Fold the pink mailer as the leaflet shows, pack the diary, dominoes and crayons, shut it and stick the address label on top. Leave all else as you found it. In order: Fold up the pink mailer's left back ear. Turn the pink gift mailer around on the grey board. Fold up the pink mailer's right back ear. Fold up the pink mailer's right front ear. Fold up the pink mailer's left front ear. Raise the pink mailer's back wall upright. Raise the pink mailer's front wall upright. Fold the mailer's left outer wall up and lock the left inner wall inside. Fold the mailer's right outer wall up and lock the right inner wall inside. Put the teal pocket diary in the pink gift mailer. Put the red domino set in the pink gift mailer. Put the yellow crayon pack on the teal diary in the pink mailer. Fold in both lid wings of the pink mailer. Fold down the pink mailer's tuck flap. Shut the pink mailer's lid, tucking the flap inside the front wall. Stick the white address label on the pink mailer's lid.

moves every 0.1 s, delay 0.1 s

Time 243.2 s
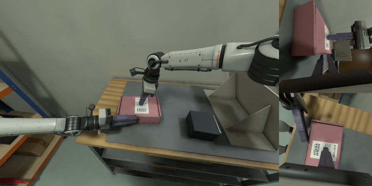C542 R501608347477597502500498600000e571521301 L494609325591528530526404509016e380548274 E500542

R500504476
R500504481
R500504487
hold
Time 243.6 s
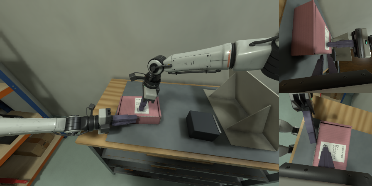C542 R501608338477597502500498600000e575517299 L494609325591528530526404509016e380548274 E500542

hold
hold
R502486498 L485489500
R506469497 L472477500
R516462497 L473469504
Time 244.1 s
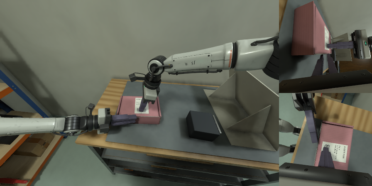C542 R501606337478598500499500600000e576516298 L492608325591528530526404509016e378546272 E500542

R529470494500500500540 L481466509500500500540
R536476493499500500540 L489464515500500500540
R538478492499500500540 L493462518500500500540
R539478492500500500540 L494461519500500500540
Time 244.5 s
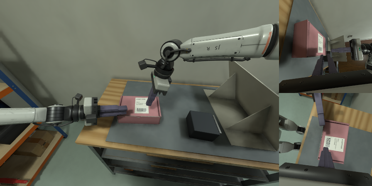C542 R512593335477597500500500600000e587509293 L483593329591527530526404509023e375532268 E500542

R539478492500500500540 L494461519500500500540
R535480492499499500540 L495465517500500500534
R530483493499500500529 L496470515
R523488495 L497477512
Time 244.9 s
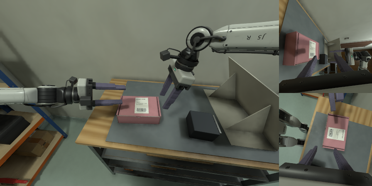C542 R528583331477597500499500600081e601507284 L480577337591528530526404509085e376520268 E500542

R515492497500500499500 L498485508e505486501
R508496499 L499492504e504490501
Le501497500
R500500500
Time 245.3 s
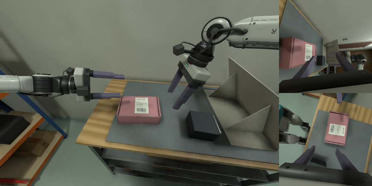C542 R536579330477597500500500600090e607506280 L479569341591528530526404509090e379514268 E500542

hold
hold
hold
hold
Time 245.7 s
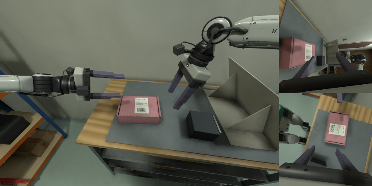C542 R536579330477597500500500600090e607506280 L479569341591527530526404509090e378514268 E500542

hold
hold
hold
hold
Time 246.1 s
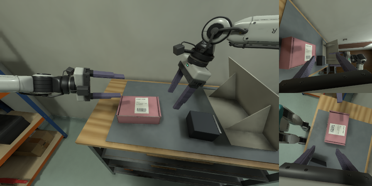C542 R536579330477597500500500600090e606506280 L479569341591527530526404509090e378514268 E500542

hold
hold
hold
hold
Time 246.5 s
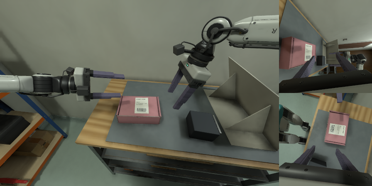C542 R536579330477597500500500600090e606506280 L479569341591527530526404509090e378514268 E500542

done
